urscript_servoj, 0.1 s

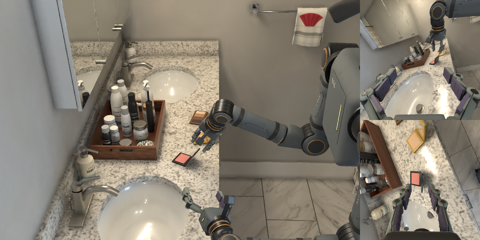R joints 3 -1 112 -23 -92 114, 505 -299 115, 36 -37 -85, -77 39 -50, 42. L joints -3 5 92 97 -69 -115, 490 30 175, 35 -93 4, -85 -34 -41, 106. Torso joints 890. Camera 446 1049 1106, 8 -83 -55, -100 -7 -4
servoj([0.0545, -0.0135, 1.9501, -0.3967, -1.6001, 1.9924]) # right
rq_move(153) # right
servoj([-0.0481, 0.0824, 1.6101, 1.6963, -1.2065, -2.0156]) # left
rq_move(0) # left
set_torso([0.890])

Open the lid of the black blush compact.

servoj([0.1006, -0.0583, 2.0568, -0.4465, -1.7335, 1.9138]) # right
rq_move(69) # right
servoj([-0.0654, 0.1181, 1.6534, 1.7319, -1.2073, -1.9925]) # left
